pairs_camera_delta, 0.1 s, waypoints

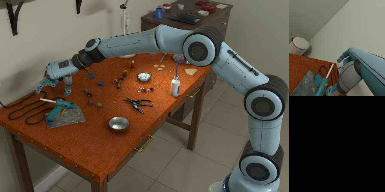R -378 -17 1207, -40 69 60, -86 -7 -50, 66, tips 18 -2 148, 18 113 149, 7 52 88, -12 48 78, -26 46 71. Camera 803, 4 -84 -54

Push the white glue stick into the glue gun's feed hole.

position x=-6 y=+18 z=+7 rotation rx=+0.2 ry=-3.4 rz=-2.2 grip=-2 thumb thumb_x=+0 thumb_y=+2 thumb_z=+0 index index_x=+0 index_y=-2 index_z=+0 middle middle_x=+0 middle_y=+0 middle_z=+0 ring ring_x=+0 ring_y=+0 ring_z=+0 little little_x=+0 little_y=+0 little_z=+0
